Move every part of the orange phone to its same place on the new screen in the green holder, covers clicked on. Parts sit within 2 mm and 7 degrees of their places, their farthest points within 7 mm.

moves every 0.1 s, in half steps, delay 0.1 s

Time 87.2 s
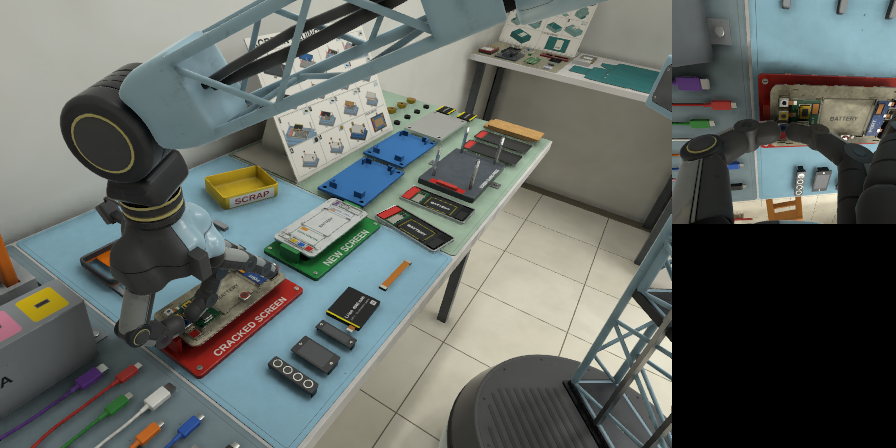C534 R464609354506599509556489582004t500484659i530624658m500512661r470623658e560486331

hold
hold
R500496500i500499501r500499501
R500492500
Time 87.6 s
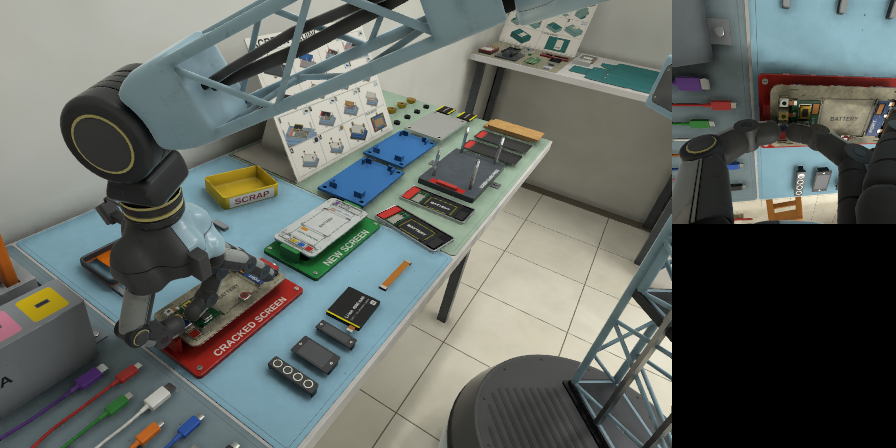C534 R464609354506599509556489582005t500484658i530622659m500512660r470619661e560486331

R500486500
R504480507
R523478534
R543480564499500501500
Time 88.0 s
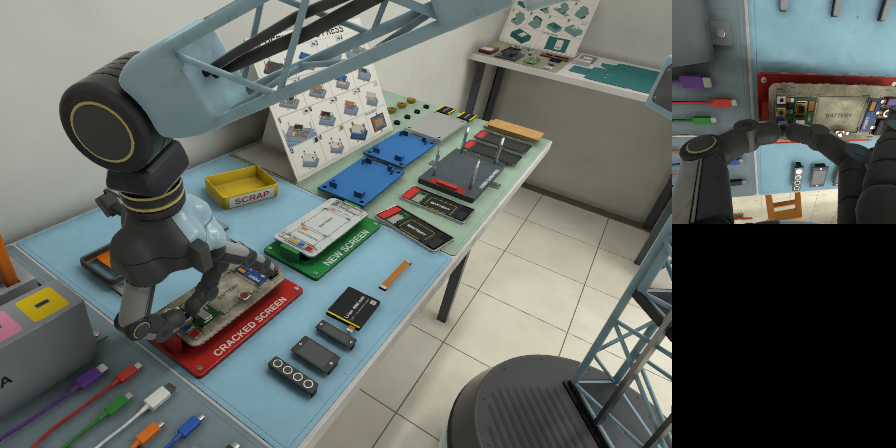C534 R466606356506599509556489582005t500484658i530622660m500512660r470619661e561482331

R556496583
R553514580497498500500
R535524550
R513520518
